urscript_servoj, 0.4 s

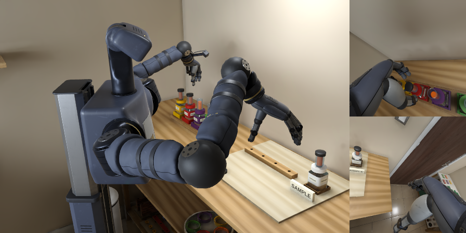R joints 110 45 -76 116 -100 97 -111, 486 -149 389, 0 0 -100, 100 0 0, 96, tips 15 -12 123, 21 106 124, 4 106 125, -13 107 122, -28 104 102. L joints 107 118 -85 94 55 -83 45, 238 770 265, 1 2 -100, -27 -96 -2, 51, tips 15 -14 124, 24 -80 125, 6 -80 125, -10 -40 65, -21 -39 59. Torso joints 670. Base. Camera 323 -1098 857, -10 92 -39, 99 9 -5
servoj([1.9187, 0.7854, -1.3224, 2.0300, -1.7436, 1.6937, -1.9335]) # right
rq_move(0) # right
set_thumb([0.015, -0.012, 0.123]) # right
set_index([0.021, 0.106, 0.124]) # right
set_middle([0.004, 0.106, 0.125]) # right
set_ring([-0.013, 0.107, 0.122]) # right
set_little([-0.028, 0.104, 0.102]) # right
servoj([1.8649, 2.0591, -1.4852, 1.6402, 0.9661, -1.4524, 0.7922]) # left
rq_move(119) # left
set_thumb([0.015, -0.014, 0.124]) # left
set_index([0.024, -0.080, 0.125]) # left
set_middle([0.006, -0.080, 0.125]) # left
set_ring([-0.010, -0.040, 0.065]) # left
set_little([-0.021, -0.039, 0.059]) # left
set_torso([0.670])
set_base([0.000, 0.000, 0.0000])

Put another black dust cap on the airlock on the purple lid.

servoj([1.8877, 2.1043, -1.5947, 1.8896, 1.1051, -1.3181, 0.6326]) # left
rq_move(118) # left
set_thumb([0.015, -0.013, 0.124]) # left
set_ring([-0.010, -0.040, 0.067]) # left
